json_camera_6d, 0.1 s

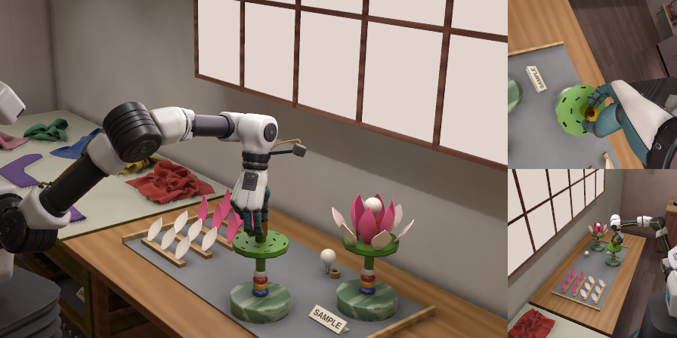R 15 128 1701, 13 74 66, -34 66 -67, 32, tips 16 23 124, 24 70 125, 6 70 126, -10 43 56, -22 42 51. Base. Camera 915, 1 -94 -33
{"arm": {"position": [0.015, 0.128, 1.701], "rotation": [0.931, 0.133, -0.339, -0.339, 0.658, -0.672], "gripper": 0.032, "thumb": [0.016, 0.023, 0.124], "index": [0.024, 0.070, 0.125], "middle": [0.006, 0.070, 0.126], "ring": [-0.010, 0.043, 0.056], "little": [-0.022, 0.042, 0.051]}, "base": [0.000, 0.000, 0.000]}

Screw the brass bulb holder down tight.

{"arm": {"position": [0.017, 0.128, 1.701], "rotation": [0.998, -0.012, 0.054, 0.047, 0.685, -0.727], "gripper": 0.039, "thumb": [0.016, 0.019, 0.124], "index": [0.024, 0.073, 0.125], "middle": [0.006, 0.074, 0.125], "ring": [-0.011, 0.043, 0.056], "little": [-0.022, 0.042, 0.051]}, "base": [0.000, 0.000, 0.000]}
